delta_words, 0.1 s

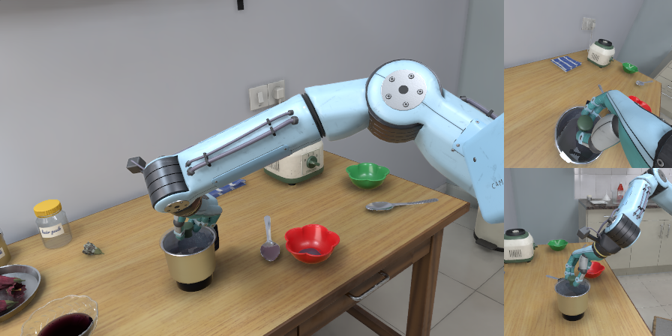R -174 474 751, -32 92 23, 53 -2 85, 25, tips 16 24 124, 24 67 126, 6 61 123, -10 43 56, -22 42 51. Camera 1370, -3 41 91, 100 8 0

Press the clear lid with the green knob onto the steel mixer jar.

R right 0 open 25t498487500i500511500m500521502r500498504l501498504
